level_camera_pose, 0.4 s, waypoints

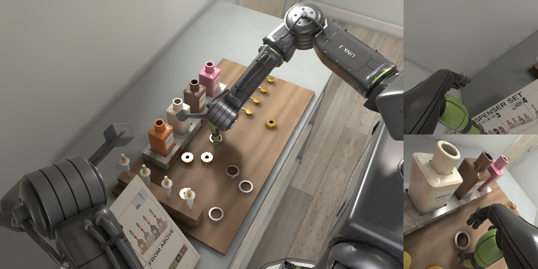R 37 870 705, 1 100 0, 5 0 100, 54, tips 15 12 124, 24 81 125, 7 81 125, -10 41 66, -22 39 59. L -216 509 243, 0 100 0, 86 0 -51, 96, tips 15 12 123, 21 -106 124, 4 -106 125, -13 -107 122, -28 -104 102. Base. Camera 920, -1 78 63, 100 1 0
R509718426501600500505500600054t500500500i500500500m500500500r500500500l500500500 L446627311500600500586500449096t500500500i500500500m500500500r500500500l500500500 B500500500

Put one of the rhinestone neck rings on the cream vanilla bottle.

R509719426500600500505500600053t500501500i500499500m500499500r500500499
